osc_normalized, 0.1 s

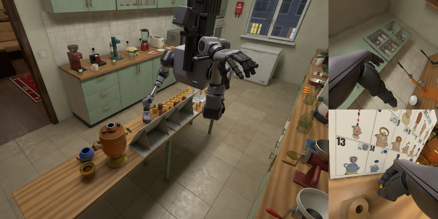R 130 -354 29, -1 0 -100, 71 70 0, 11, tips 15 32 124, 21 58 125, 5 58 125, -11 40 60, -27 38 56. L 511 433 867, 27 67 -69, -50 -51 -69, 96, tips 15 12 123, 26 -105 124, 5 -106 125, -16 -106 122, -40 -102 103. Base. Camera 1112 594 1117, -66 -51 -55, -63 77 4

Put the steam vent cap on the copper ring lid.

[0.061, 0.000, 0.078, 0.000, 0.000, -0.024, 1.00, -0.001, 0.005, -0.006, 0.000, -0.006, -0.002, 0.000, 0.000, 0.000, 0.000, 0.000, 0.000, 0.000, 0.000, -0.007, 0.000, 0.000, 0.000, 0.000, 0.000, 0.000, -1.00, 0.000, 0.000, 0.000, 0.000, 0.000, 0.000, 0.000, 0.000, 0.000, 0.000, 0.000, 0.000, 0.000, 0.000, 0.000, 0.000, 0.000, 0.000]
